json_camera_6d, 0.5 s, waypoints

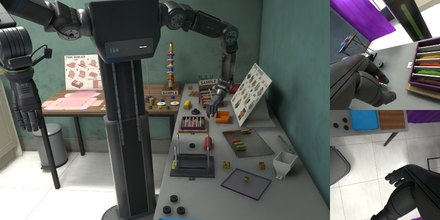R -360 4 768, -32 45 83, 41 86 -30, 81, tips 13 -10 103, 18 89 104, 3 90 105, -11 90 102, -24 88 86. L 252 31 1531, -2 95 30, 75 -18 63, 10, tips 13 -24 105, 13 -55 106, 5 -37 62, -8 -34 55, -18 -33 50. Base. Camera 716, -6 -93 -37
{"right": {"position": [-0.360, 0.004, 0.768], "rotation": [0.853, -0.242, 0.462, 0.409, 0.861, -0.304], "gripper": 0.081, "thumb": [0.013, -0.010, 0.103], "index": [0.018, 0.089, 0.104], "middle": [0.003, 0.090, 0.105], "ring": [-0.011, 0.090, 0.102], "little": [-0.024, 0.088, 0.086]}, "left": {"position": [0.252, 0.031, 1.531], "rotation": [-0.656, -0.240, 0.716, 0.755, -0.179, 0.631], "gripper": 0.010, "thumb": [0.013, -0.024, 0.105], "index": [0.013, -0.055, 0.106], "middle": [0.005, -0.037, 0.062], "ring": [-0.008, -0.034, 0.055], "little": [-0.018, -0.033, 0.050]}, "base": [0.000, 0.000, 0.000]}

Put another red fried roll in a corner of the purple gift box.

{"right": {"position": [-0.360, 0.004, 0.768], "rotation": [0.853, -0.242, 0.462, 0.409, 0.861, -0.304], "gripper": 0.081, "thumb": [0.013, -0.010, 0.103], "index": [0.018, 0.089, 0.104], "middle": [0.003, 0.090, 0.105], "ring": [-0.011, 0.090, 0.102], "little": [-0.024, 0.088, 0.086]}, "left": {"position": [0.333, 0.054, 1.465], "rotation": [-0.958, -0.193, 0.212, 0.262, -0.290, 0.920], "gripper": 0.010, "thumb": [0.013, -0.023, 0.105], "index": [0.013, -0.055, 0.105], "middle": [0.005, -0.037, 0.062], "ring": [-0.008, -0.034, 0.055], "little": [-0.018, -0.033, 0.049]}, "base": [0.000, 0.000, 0.000]}
